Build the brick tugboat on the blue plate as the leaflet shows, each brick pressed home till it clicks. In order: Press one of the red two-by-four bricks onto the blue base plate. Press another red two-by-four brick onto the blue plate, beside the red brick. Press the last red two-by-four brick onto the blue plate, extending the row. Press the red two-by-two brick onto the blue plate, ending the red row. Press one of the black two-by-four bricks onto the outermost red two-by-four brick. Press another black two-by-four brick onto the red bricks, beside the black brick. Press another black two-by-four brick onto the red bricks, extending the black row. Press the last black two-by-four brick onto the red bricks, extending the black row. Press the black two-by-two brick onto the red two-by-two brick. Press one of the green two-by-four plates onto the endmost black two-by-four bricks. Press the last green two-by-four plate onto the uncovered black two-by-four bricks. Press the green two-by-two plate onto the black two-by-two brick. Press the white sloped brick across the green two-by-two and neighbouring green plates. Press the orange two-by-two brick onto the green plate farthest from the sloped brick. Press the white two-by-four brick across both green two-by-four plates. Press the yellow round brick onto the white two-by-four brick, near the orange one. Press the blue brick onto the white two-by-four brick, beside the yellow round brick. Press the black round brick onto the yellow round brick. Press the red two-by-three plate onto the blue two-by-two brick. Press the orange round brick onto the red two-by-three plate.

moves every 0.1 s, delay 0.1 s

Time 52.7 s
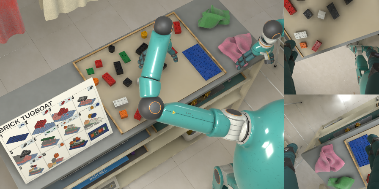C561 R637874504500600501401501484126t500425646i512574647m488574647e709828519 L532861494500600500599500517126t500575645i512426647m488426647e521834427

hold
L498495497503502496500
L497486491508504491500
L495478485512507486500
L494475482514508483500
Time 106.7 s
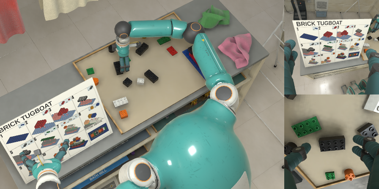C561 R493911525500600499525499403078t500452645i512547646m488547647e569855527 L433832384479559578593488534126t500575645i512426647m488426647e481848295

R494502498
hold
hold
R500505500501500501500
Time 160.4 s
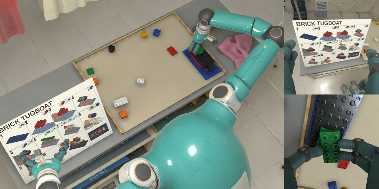C561 R584907542500600500439500421025t500477630i512519631m488519631e647833508 L433832384479558578593488534126t500575645i512426647m488426647e481848295

R524502478499526500500
R517505485499518500500
R510507492500509500500
R504505497
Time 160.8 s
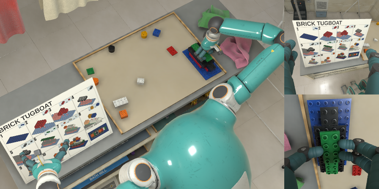C561 R593908533500600500416500445025t500477630i512519631m488519631e654826497 L433832384479558578593488534126t500575645i512426647m488426647e481848295

R501502499499501500500
Re501504502
hold
hold
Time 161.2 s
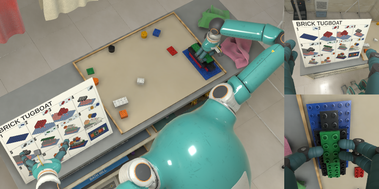C561 R594909532500600499415499447025t500477630i512519631m488519631e654826496 L433832384479558578593488534126t500575645i512426647m488426647e481848295

R499505500501499499500
R498509500501498499500
R499508500
R500504501
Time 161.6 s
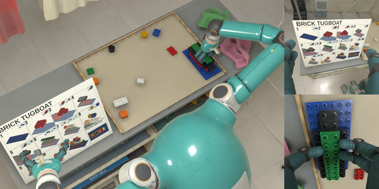C561 R593912532501600500416501445025t500477630i512519631m488519631e654827498 L433832384479559578593488534126t500575645i512426647m488426647e481848295

R499503501
R499503501
hold
hold
R500505500
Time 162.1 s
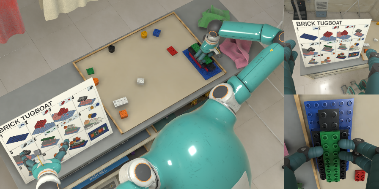C561 R593912533501600500416501445025t500477630i512519631m488519631e653827498 L433832384479558578593488534126t500575645i512426647m488426647e481848295

R500507500
hold
hold
R500503501t500505498i500496499m500496499
R500500500t500502500i500499500m500499500
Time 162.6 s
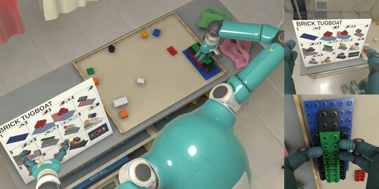C561 R593913533500600501416501445025t500477629i512519630m488519630e653827498 L433832384479558578593488534126t500575645i512426647m488426647e481848295

R500499500t500499500i500501500m500501500
Rt500498500i500502500m500502500
Rt500496500i500504500m500504500
Ri500505500m500505500
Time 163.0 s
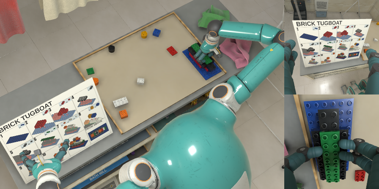C561 R593912533501600500416501445029t500475629i512521630m488521630e653827498 L433832384479558578593488534126t500575645i512426647m488426647e481848295

Rt500498500
Ri500503500m500503500
R500499500
R500494500
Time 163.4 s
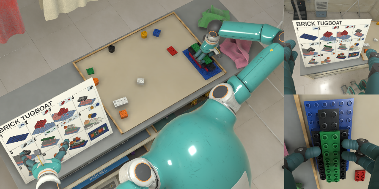C561 R593912533501600500417501445035t500473629i512525630m488525630e653827498 L433832384479558578593488534126t500575645i512426647m488426647e481848295

R500489500t500506500i500496500m500496500
R501492501t500514500i500488500m500488500
R503497501
R502501501t500499500i500500499m500500499
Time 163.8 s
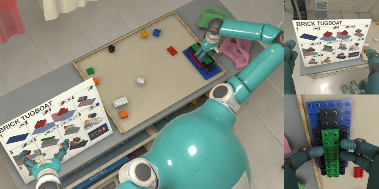C561 R593909533500600500417501445020t500481630i512519631m488519631e654827497 L433832384479558578593488534126t500575645i512426647m488426647e481848295

Rt500499499i500500499m500500499
Rt500499500i500496500m500496500
Rt500503500i500496501m500496501
R500501500t500504501i500496501m500496501
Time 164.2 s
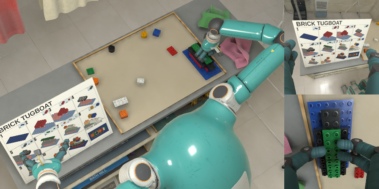C561 R594910533501600500416501445016t500482629i512515630m488515630e654827497 L433832384479558578593488534126t500575645i512426647m488426647e481848295

R500502500t500501500i500499500m500499500
R500507500t500503499i500498499m500498499
R500512500t500500499i500499500m500499500
R500514500t500502499i500498499m500498499
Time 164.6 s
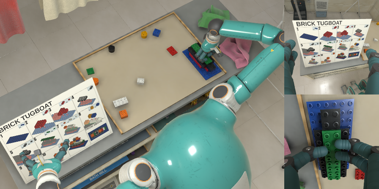C561 R594911533500600500416501445010t500486628i512513630m488512630e654827497 L433832384479558578593488534126t500575645i512426647m488426647e481848295

R501518500t500502500i500497500m500498500
R501518501499500500500i500498500
R502518501
hold
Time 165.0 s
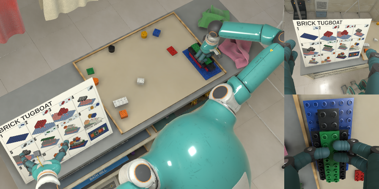C561 R593913533500600501417500445005t500488625i512510626m488510626e653827498 L433832383479558578593488534126t500575645i512426647m488426647e481848295

hold
R503504501t500499503
R503493501t500497504i500502504m500503504
R503491501t500493504i500506504m500507504
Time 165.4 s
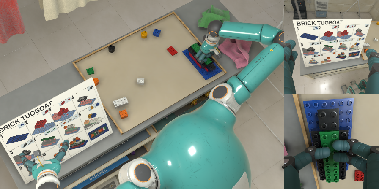C561 R593912533500600500417500445004t500489627i512510628m488510628e653827498 L433832384479559578593488534126t500575645i512426647m488426647e481848295

R501493500t500492502i500508502m500508502
R499495500i500507501m500507501
R499494500
R500491500
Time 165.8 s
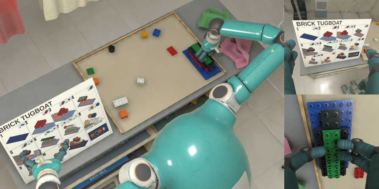C561 R594910533500600500416500445020t500481629i512518630m488518631e654826497 L433832384479558578593488534126t500575645i512426647m488426647e481848295

R499487499500499500500t500497500i500503500m500503500
R490489497500496500500t500490501i500511500m500510500
R480493495500492500500t500490501m500510500
R467499491500487500500
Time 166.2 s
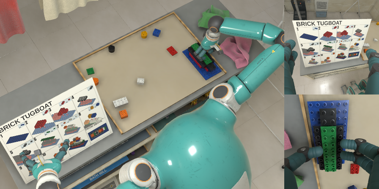C561 R591905532500600500419500442033t500475630i512524631m488524631e654826496 L433832384479558578593488534126t500575645i512426647m488426647e481848295

R458502489500483500500
R452504487500481500500
R450504487500480500500
R450504487500480500500
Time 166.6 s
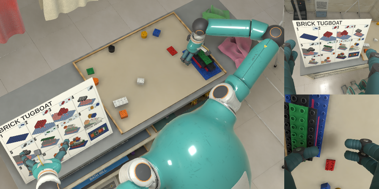C561 R573906528500600500436500423043t500470630i512529631m488529631e646833509 L433832384479559578593488534126t500575645i512426647m488426647e481848295

R450504486500479500500t500500499e457523531
R450504486500479500500e453520527
R450503486500480500500
R450504486500480501500
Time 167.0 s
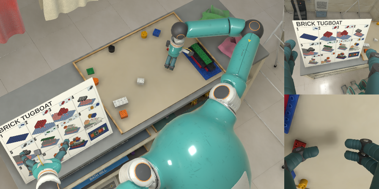C561 R551907523501600500462500407043t500470629i512529631m488529631e628843523 L433832384479559578593488534126t500575645i512426647m488426647e481848295

R450504486500480501500
R450504487500479500500
R451504487500480500500
R450504486500480501500e449510501
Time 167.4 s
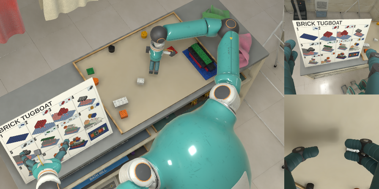C561 R529909519501600500492500400043t500470629i512529631m488529631e605851530 L433832384479559578593488534126t500575645i512426647m488426647e481848295

R450504486500480501500e449506497
R450503486500479500500
R450503486500479500500
R451504486500480501500
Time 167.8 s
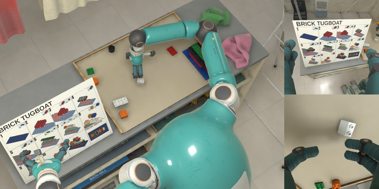C561 R507910513501600500523499403043t500470629i512529631m488529631e582855530 L433832384479559578593488534126t500575645i512426647m488426647e481848295

R451504486500480501500
R451504487500480501500
R450504487501480501500
R454504487501481501500
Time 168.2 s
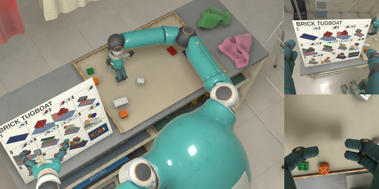C561 R486912509501600499551499414043t500470629i512529631m488529631e561858524 L433832384479559578593488534126t500575645i512426647m488426647e481848295

R458503488500482501500
R465503490500485501500
R472502492500489501500e476496478
R480502495500492501500
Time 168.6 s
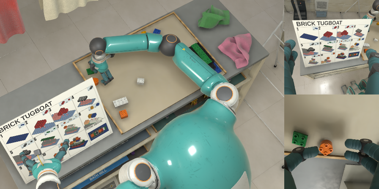C561 R469914505501600500570499429043t500470629i512529631m488529631e544858513 L433832384479559578593488534126t500575645i512426647m488426647e481848295

R487501497500495501500
R494502498
R498500499501499501500
hold
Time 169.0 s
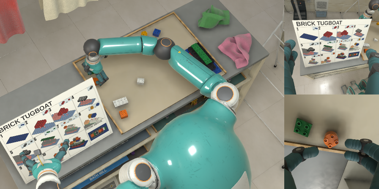C561 R464914504500600500575500434043t500470629i512529631m488529631e538858507 L433832384479559578593488534126t500575645i512426647m488426647e481848295

hold
R500506502
R500512504
R500518503
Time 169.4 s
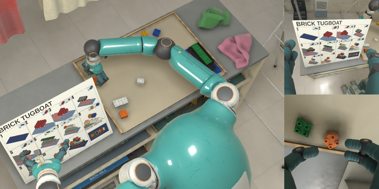C561 R464916504500600500575500434043t500470629i512529631m488529631e538858508 L433832384479558578593488534126t500575645i512426647m488426647e481848295

R500520501
R500517500
R500513500t500505501i500496500m500496500
R500507500i500495500m500495500
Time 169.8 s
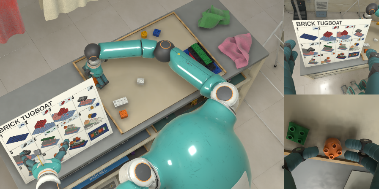C561 R464923505500600500575500434043t500470629i512529631m488529631e538862507 L433832384479558578593488534126t500575645i512426647m488426647e481848295

Rt500505500i500495500m500495500
Rt500503500i500495500m500495500
Ri500495500m500495500
R500500501t500502500i500495500m500495500
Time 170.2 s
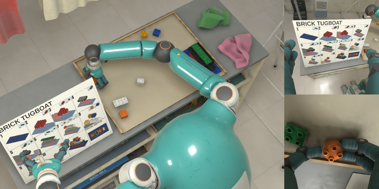C561 R464924504500600500575500434031t500475630i512523631m488523631e538863507 L433832384479558578593488534126t500575645i512426647m488426647e481848295

Rt500503500i500495500m500495500
Rt500503500i500495500m500495500
Rt500499500i500499500m500499500
Rt500501498i500499499m500498499
Rt500504497i500497498m500496498
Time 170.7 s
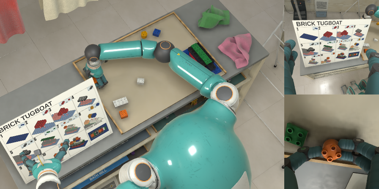C561 R464924505500600500575500434026t500476630i512519631m488519631e538863507 L433832384479558578593488534126t500575645i512426647m488426647e481848295

R500500500t500507496i500496497m500495497
R500498500t500506497i500496498
R501496499t500507498i500494498m500494498
R503496496
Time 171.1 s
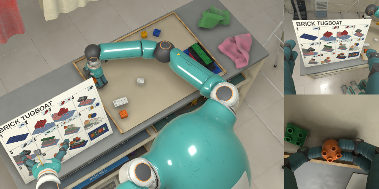C561 R464924505500600500575500434024t500477628i512519630m488519630e538863507 L433832384479558578593488534126t500575645i512426647m488426647e481848295

R505498492
R507500491
R507501491
hold
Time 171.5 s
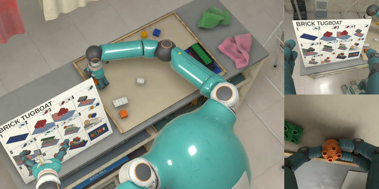C561 R466923501500600501575501434024t500478629i512519631m488519631e541863509 L433832384479558578593488534126t500575645i512426647m488426647e481848295

hold
R500500500
hold
hold
Rt500503499i500497498m500497498
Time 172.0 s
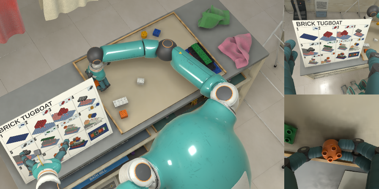C561 R467923501500600500575500434024t500478629i512519631m488519631e541863510 L433832384479558578593488534126t500575645i512426647m488426647e481848295

Rt500499500i500499500m500499500
Rt500498500i500502500m500502500
Rt500497500i500503500m500503500
Rt500497500i500505500m500504500
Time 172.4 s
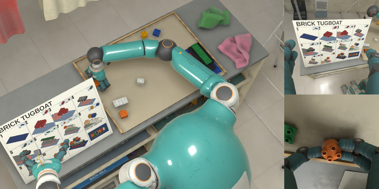C561 R467923501500600500575500434027t500476629i512520631m488520631e541863510 L433832384479558578593488534126t500575645i512426647m488426647e481848295

Rt500495500i500507500m500507500
Rt500497500m500505500
hold
hold
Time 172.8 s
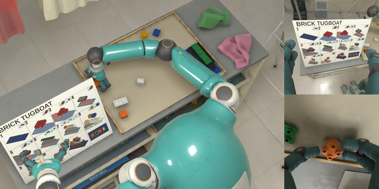C561 R467923501500600500575500434038t500472629i512526631m488526631e541863510 L433832384479558578593488534126t500575645i512426647m488426647e481848295

hold
Rt500501501
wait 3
R499491501499501500500t500498500i500502500m500502500
R498482504499504500500
R492479514500512500500
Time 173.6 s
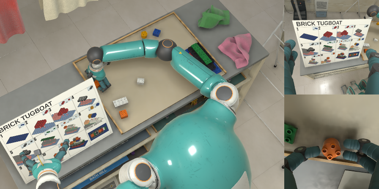C561 R466922501500600500574500433038t500472630i512527631m488527631e541863510 L433832384479559578593488534126t500575645i512426647m488426647e481848295

R487483524500520499500
R484491529500524499500
R483499529500524500500
R485503526500520500500
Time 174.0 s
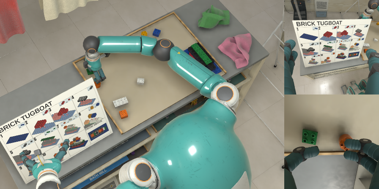C561 R462915510500600499555499417041t500470630i512529631m488528631e536859505 L433832384479558578593488534126t500575645i512426647m488426647e481848295

R488505521500516500500
R493508513501510500500
R497509507501505500500
R499506504
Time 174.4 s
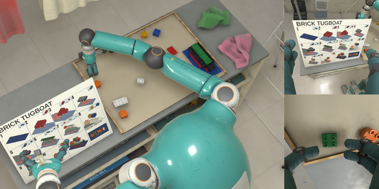C561 R457917519500600499534499406041t500470630i512529631m488528631e528858495 L433832384479559578593488534126t500575645i512426647m488426647e481848295

hold
hold
hold
R500505500
R500509500
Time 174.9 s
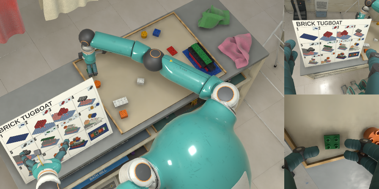C561 R457918520500600500532500405041t500470630i512529631m488528631e527859494 L433832384479558578593488534126t500575645i512426647m488426647e481848295

R500512500
R500512500t500506500i500496500m500495500
R500510500i500495500
R500507500i500495500m500494500
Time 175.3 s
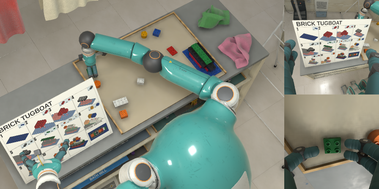C561 R457923520500600500532500405040t500471630i512528631m488528631e527861493 L433832384479558578593488534126t500575645i512426647m488426647e481848295

Rt500503500i500495500m500494500
Ri500495500m500494500
Rt500502500i500495500m500500499
Rt500498499i500495499
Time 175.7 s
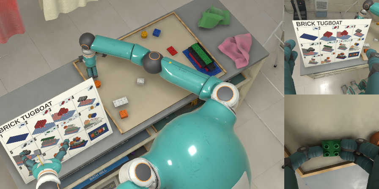C561 R457924520500600500532500405027t500477630i512521631m488521631e527862493 L433832384479558578593488534126t500575645i512426647m488426647e481848295

Rt500500499i500499499m500497499
Rt500502498i500498499m500495499
hold
R500495500t500503499i500498499m500496499
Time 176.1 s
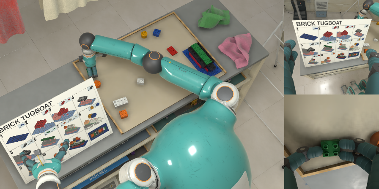C561 R457924520500600500532500405027t500476629i512520630m488520630e527862493 L433832384479558578593488534126t500575645i512426647m488426647e481848295

R501488500t500503499
R508479501500502501500t500504499i500497499
R517474501500505500500m500496499e529488540
R528479503500508500500t500505498i500496499m500495498e535489544
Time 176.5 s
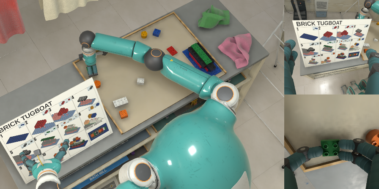C561 R458920520500600500531500405026t500477629i512519630m488519630e530860498 L433832384479558578593488534126t500575645i512426647m488426647e481848295

R536487502500510500500t500506498m500494498
R542493503499511499500
R548495504499513499500t500507497i500495498
R554496504499514500500
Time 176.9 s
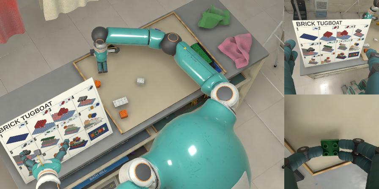C561 R473913520500600501518501402025t500477630i512519630m488519631e547857515 L433832384479558578593488534126t500575645i512426647m488426647e481848295

R556497504499515500500
R557497503499515499500e554496524
R556497503500515499500e551493518
R556497504500515499500e553494514
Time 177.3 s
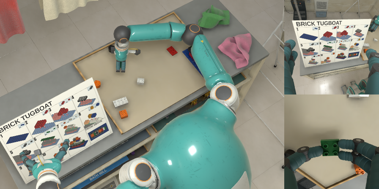C561 R496912520499600500497500400025t500477630i512519630m488519631e571857527 L433832384479558578593488534126t500575645i512426647m488426647e481848295

R555497504499515499500e553493510
R555498504499515499500
R555497504499515499500
R556496504499515499500
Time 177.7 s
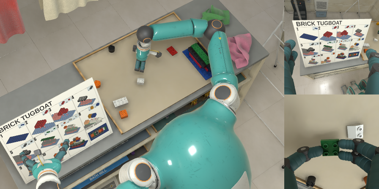C561 R520911521499600501475500403025t500477630i512519630m488519631e594854531 L433832384479558578593488534126t500575645i512426647m488426647e481848295

R556497503499515500500
R555497503500515500500
R555497504500515499500
R555497504500515499500
